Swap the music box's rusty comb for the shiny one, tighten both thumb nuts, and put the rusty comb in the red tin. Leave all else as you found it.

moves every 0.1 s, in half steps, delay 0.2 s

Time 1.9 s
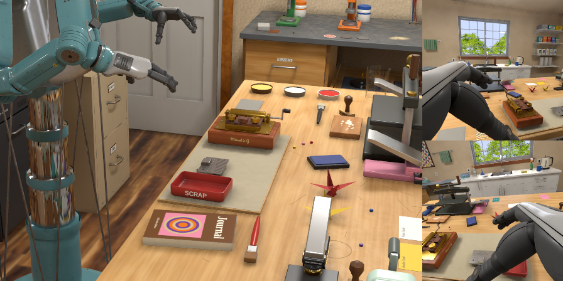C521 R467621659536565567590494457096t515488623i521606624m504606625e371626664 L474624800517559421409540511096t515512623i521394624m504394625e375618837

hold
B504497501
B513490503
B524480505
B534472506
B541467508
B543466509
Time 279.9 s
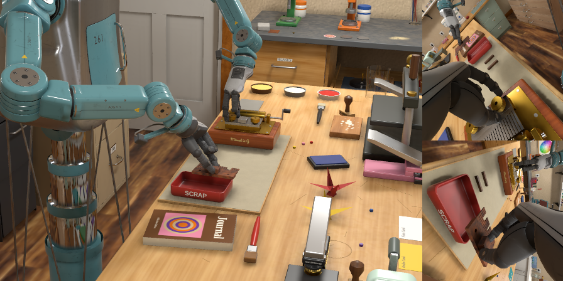C521 R505660625554582480527506596008t516530624i516562626m507545563e408607590 L519664725500600500524500597014t509473625i522432626m507455569e498578800

Lt504491498i499510498
Lt501487498i501513498
Lt498489498i502512498
hold
L500502500t496489497i503512497
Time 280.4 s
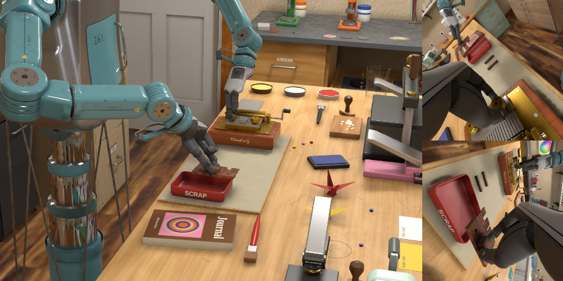C521 R505660625554582480527506596008t516530624i516562626m507545563e408607590 L519664725499600500524500597011t517471624i515435626m507455569e498578800

Lt496488497i504512496
Lt496487497i505512496
Lt496486498i505513497
Lt497485498i504513497
Lt499485498i502514497
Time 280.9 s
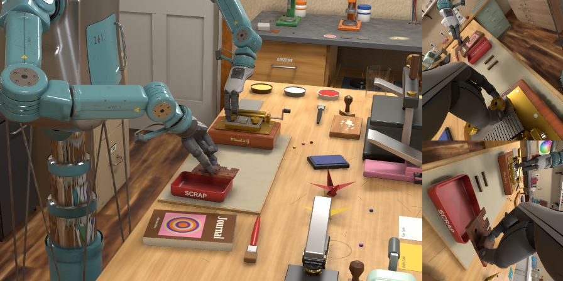C521 R505660625554582480527506596008t516530624i516562626m507545563e408607590 L519664725499600500524500597008t509469624i522437626m507455569e498578799

Lt501485498
Lt497498500i503502500
Lt495501500i504499500
Lt496502500i504498500
Lt500504499i500496499
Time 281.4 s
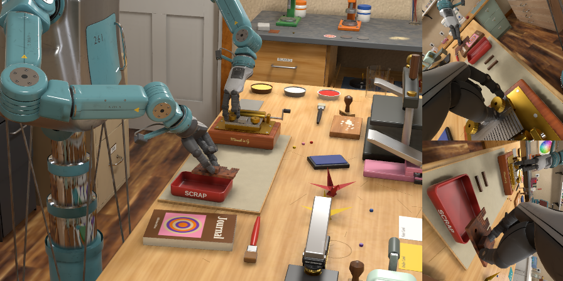C521 R505660625554582480527506596008t516530624i516562626m507545563e408607590 L519664725499600500524500597003t501466625i530440626m507455569e498578800

Lt507507499i493493499
Lt513508500i487492500
Lt515506500i486495500
Lt510500500i491501500
Lt505493498i497508499
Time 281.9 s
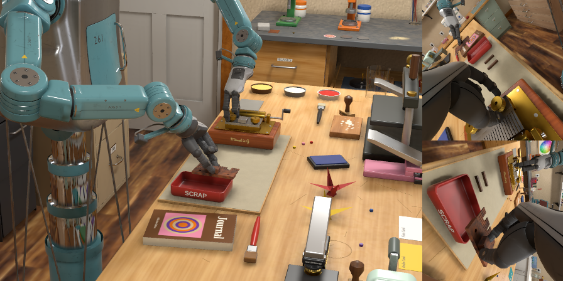C521 R505660625554582480527505596008t516530624i516562626m507545563e408607590 L519664725500600500524500597016t513474625i519431625m507455569e498578799

Lt501487497i500512498
Lt498488497i501513497
hold
Lt497489497i503512497
Lt496488498i504512497
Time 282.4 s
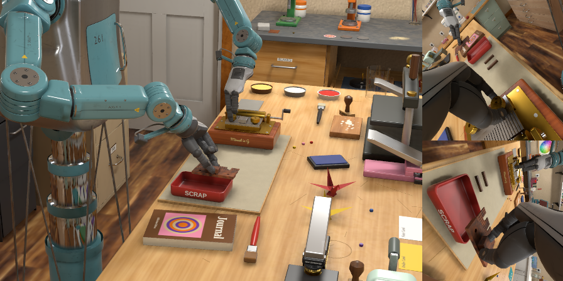C521 R505660625554582480527506596008t516530624i516562626m507545563e408607590 L519664725499600500524500597011t516471624i515435625m507455569e498578799

Lt496487498i505512497
Lt496486498i505513497
Lt497485498i504513497
Lt499485498i503514497
Lt500485498
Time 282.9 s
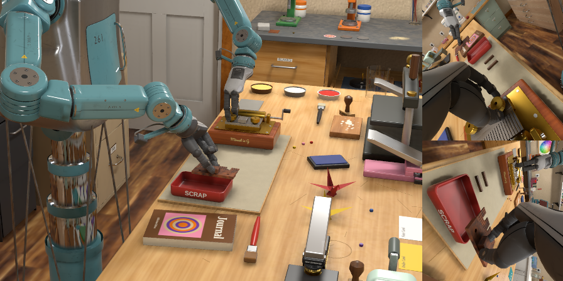C521 R505660625554582480527506596008t516530624i516562626m507545563e408607590 L519664725499600500524500597007t507468625i523437626m507455569e498578799

Lt496497499i503503499
Lt496499499i504501499
Lt495501500i504499500
Lt498503500i502497500
Lt503506500i495494500
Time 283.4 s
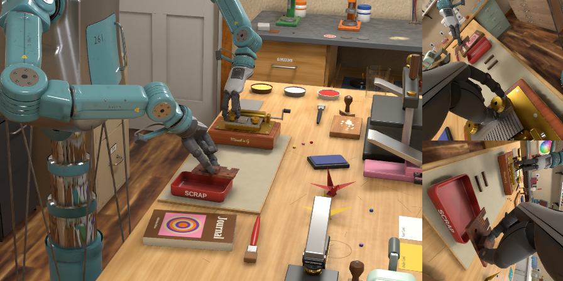C521 R505660625554582480527506596008t516530624i516562626m507545563e408607590 L519664725499600500524500597004t501466625i531440625m507455569e498578799

Lt511508499i489492500
L500500500t515507499i485494500
Lt513503499i489498500
Lt507496499i495505499
Lt502489498i499511498
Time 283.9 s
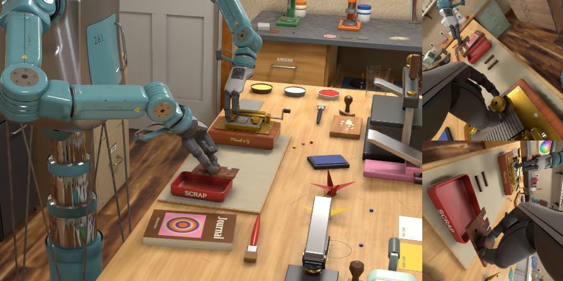C521 R505660625554582480527506596008t516530624i516562626m507545563e408607590 L519664725500600500524500597016t515474624i517431626m507455569e498578799

Lt500487498i501513498
Lt498489498i502512498
Lt497489498i503512497
Lt496488497i503512496
Lt496488497i504512496
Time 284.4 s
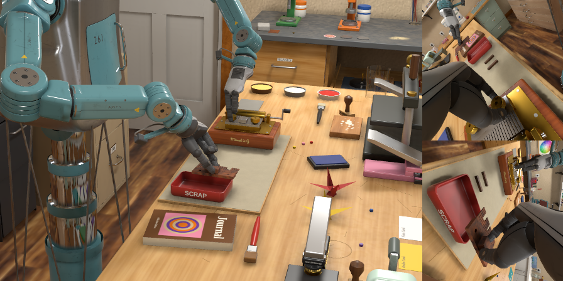C521 R505660625554582480527506596008t516530624i516562626m507545563e408607590 L519664725499600500524500597011t515471624i516435626m507455569e498578799

Lt496487497i505513496
Lt496486498i505514497
Lt497485498i503514497
Lt500485498i501514497
Lt501486498i499513496
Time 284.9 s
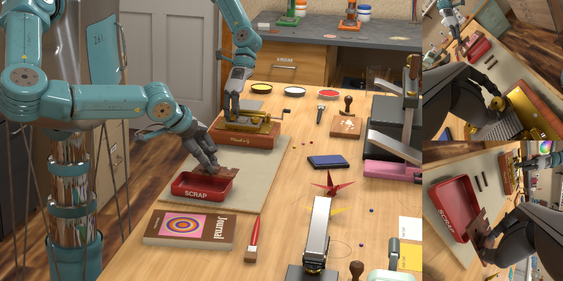C521 R505660625554582480527506596008t516530624i516562626m507545563e408607590 L519664725499600500524500597006t506467624i525438626m507455569e498578799

Lt497498500i503502500
Lt495502500i504499500
Lt496503500i503498500
Lt501505500i499495500
Lt508507500i491492500
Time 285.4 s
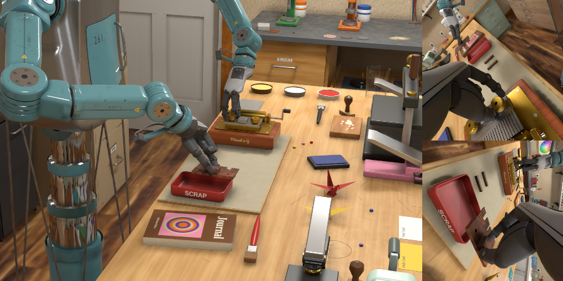C521 R505660625554582480527506596008t516530624i516562626m507545563e408607590 L519664725499600500524500597004t500467625i531439626m507455569e498578800

Lt514507500i485492500
Lt514505499i486495499
Lt509499499i492502499
Lt504492498i498509498
Lt501488498i501514498
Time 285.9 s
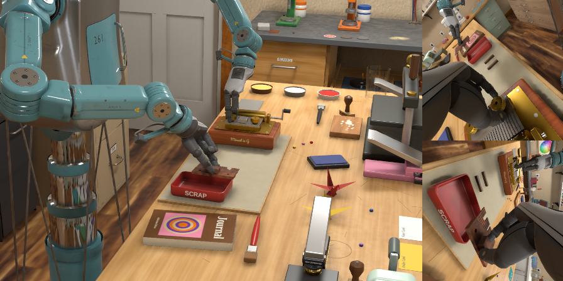C521 R505660625554582480527506596008t516530624i516562626m507545563e408607590 L519664725500600500524500597015t516473624i515431625m507455569e498578799

Lt498488498i502513498
hold
Lt497489497i503512497
Lt497488497i504512497
Lt496487497i505512496
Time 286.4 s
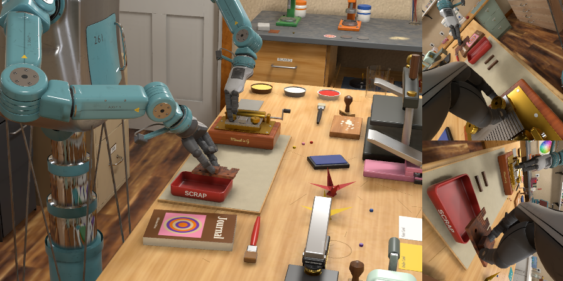C521 R505660625554582480527506596008t516530624i516562626m507545563e408607590 L519664725500600500524500597010t514471625i516435626m507455569e498578799

Lt496486497i505513496
Lt497485498i504514497
Lt499485498i502514497
Lt501486498i501514497
Lt497497500i503503500
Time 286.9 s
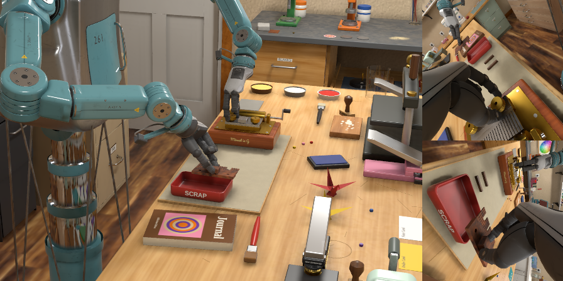C521 R505660625554582480527506596008t516530624i516562626m507545563e408607590 L519664725499600500524500597005t505467624i526439626m507455569e498578800

Lt496500500i504500499
Lt496502500i504498499
Lt499504499i501496499
Lt505507499i494493500
Lt512508499i487492500
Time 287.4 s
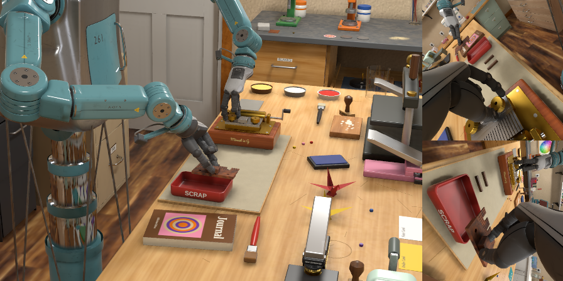C521 R505660625554582480527506596008t516530624i516562626m507545563e408607590 L519664725499600500524500597005t501467625i532439625m507455569e498578800

Lt515506500i485494500
Lt511502500i489499500
Lt506495499i496506499
Lt502489498i500512498
Lt501487498i502513498
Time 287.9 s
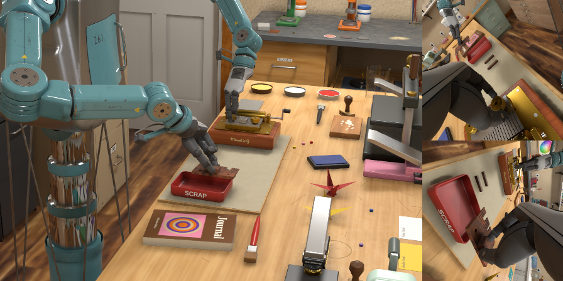C521 R505660625554582480527506596008t516530624i516562626m507545563e408607590 L519664725500600500524500597014t517473624i515433625m507455569e498578799

Lt498489498i502512498
Lt497489497i503512497
Lt496488497
Lt496487497i504512496
Lt496487498i505513497
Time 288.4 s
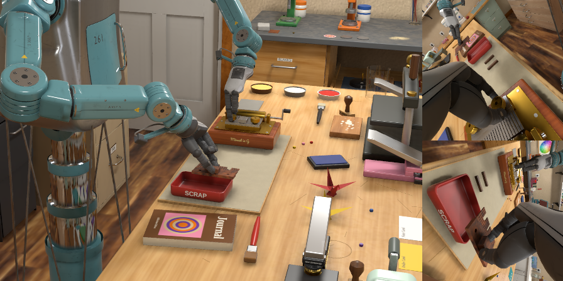C521 R505660625554582480527506596008t516530624i516562626m507545563e408607590 L519664725499600500524500597010t514471624i517435626m507455569e498578799

Lt497485498i505513497
Lt498485498i503514497
Lt500485498i501514497
hold
Lt496499499i503501499
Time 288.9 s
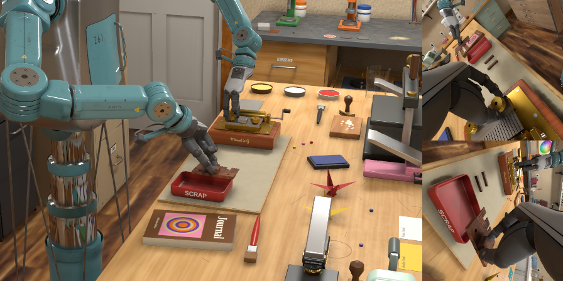C521 R505660625554582480527506596008t516530624i516562626m507545563e408607590 L519664725499600500524500597004t504466625i527439626m507455569e498578800

Lt495502499i504498499
Lt497503500i503497500
Lt502506500i497494500
Lt509508500i490493500
Lt515507500i485494500
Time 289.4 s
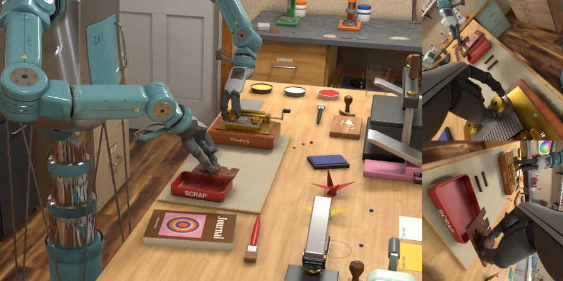C521 R505660625554582480527506596008t516530624i516562626m507545563e408607590 L519664725500600500524500597007t501468624i531437626m507455569e498578800

Lt513504500i487497500
Lt508498499i493503499
Lt503491498i499510498
Lt501487498i502513498
Lt498488498i502512498
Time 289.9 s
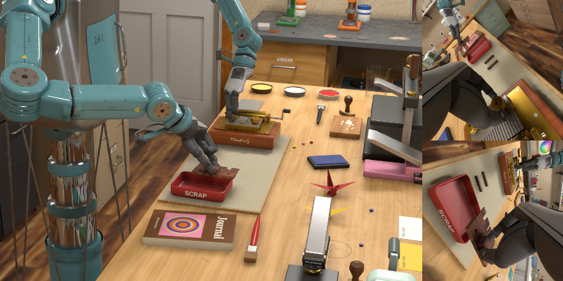C521 R505660625554582480527506596008t516530624i516562626m507545563e408607590 L519664725500600500524500597012t517472624i515434625m507455569e498578799

hold
Lt497489497i503512497
Lt497488497i504512497
Lt496488497i504512496
Lt497487497i504513496
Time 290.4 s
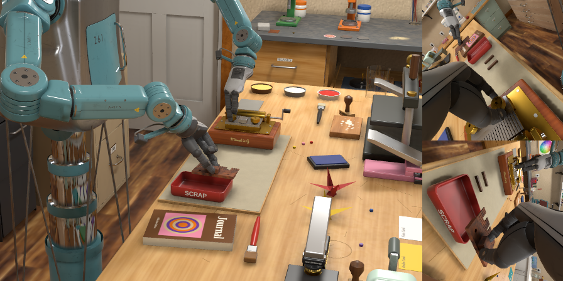C521 R505660625554582480527506596008t516530624i516562626m507545563e408607590 L519664725499600500524500597010t513470624i518435626m507455569e498578799

Lt498487497i503513496
Lt499486498i502513497
hold
Lt497499500i502501500
Lt497502500i503498500
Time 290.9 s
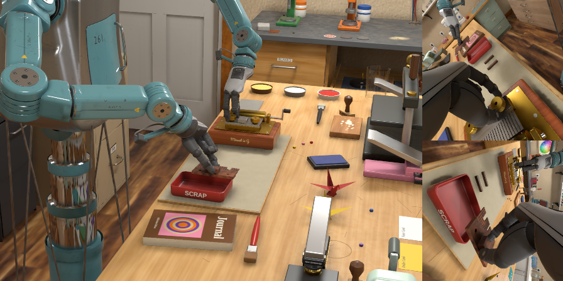C521 R505660625554582480527506596008t516530624i516562626m507545563e408607590 L519664725499600500524500597005t505467624i525438626m507455569e498578800

Lt497503500i503497500
Lt501504500i500496499
Lt506506500i494495499
Lt512505500i489495500
Lt512504500i488497500
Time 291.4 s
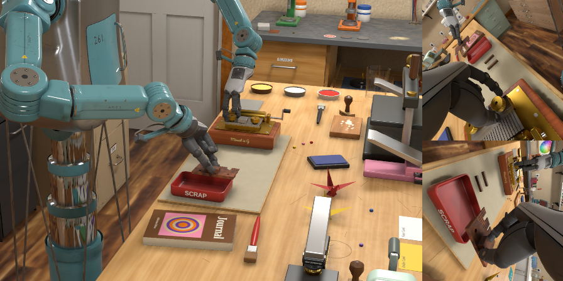C521 R505660625554582480527506596008t516530624i516562626m507545563e408607590 L519664725500600500524500597012t505471624i526433625m507455569e498578799

Lt508499500i493502500
Lt504493499i498508499
Lt501487498i501513498
Lt498488497i502513497
hold
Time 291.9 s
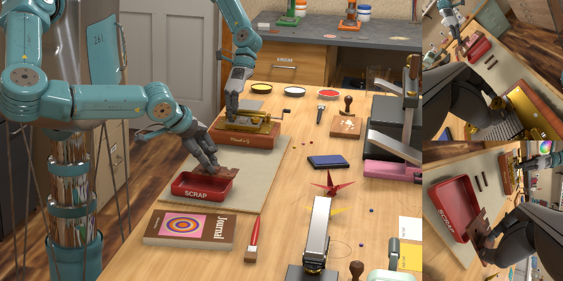C521 R505660625554582480527506596008t516530624i516562626m507545563e408607590 L519664725500600500524500597011t517471624i515435625m507455569e498578799

hold
hold
Lt498490497i502511497
hold
Lt498489497i503511497
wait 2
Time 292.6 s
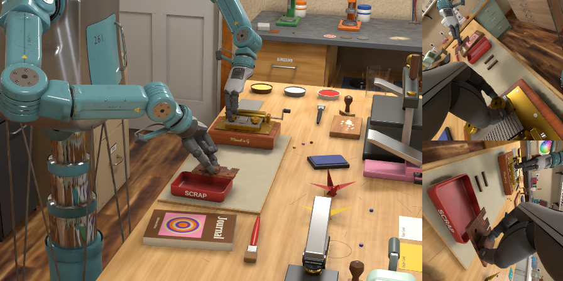C521 R505660625554582480527506596008t516530624i516562626m507545563e408607590 L519664725499600500524500597010t514470624i517435625m507455569e498578799

Lt499500500i500501500
Lt499502500i500498500
Lt499504500i500496500
Lt500503500
Lt502503500i499498500
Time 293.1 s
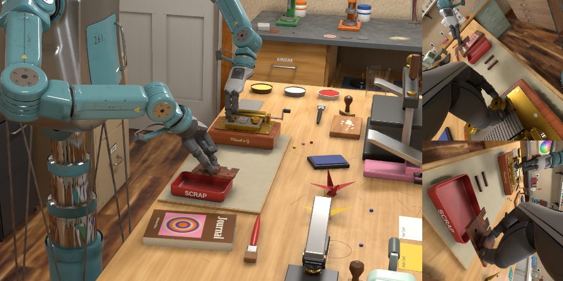C521 R505660625554582480527506596008t516530624i516562626m507545563e408607590 L519664725500600500524500597013t513473624i518433626m507455569e498578799

Lt503502500i497499500
Lt504501500
Lt503499500i498501500
Lt502494499i500506499
Lt501488498i501511498
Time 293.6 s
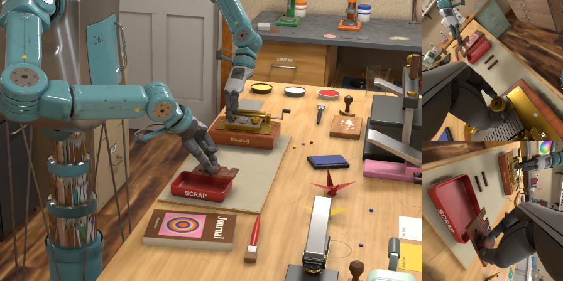C521 R505660625554582480527506596008t516530624i516562626m507545563e408607590 L519664725500600500524500597017t517475624i515431626m507455569e498578799

Lt500486498i502513498
Lt498489498i502512498
hold
Lt498489497
hold
hold
